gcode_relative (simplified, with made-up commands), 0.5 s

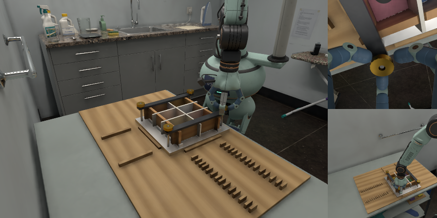R 344 190 88, 0 0 -100, -92 -39 0, 33, tips 0 -24 133, 22 13 133, -21 12 133. Base. Camera 975 500 446, -64 -61 -46, -69 73 -1

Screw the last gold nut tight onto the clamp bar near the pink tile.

G91 G1 X-0.2 Y0.3 Z0.1 A0.0 B0.0 C-17.6 S25.5
M100 (thumb) 0.0 -1.1 -0.3
M100 (index) -3.8 -2.8 0.1
M100 (middle) 1.4 -0.6 -0.9
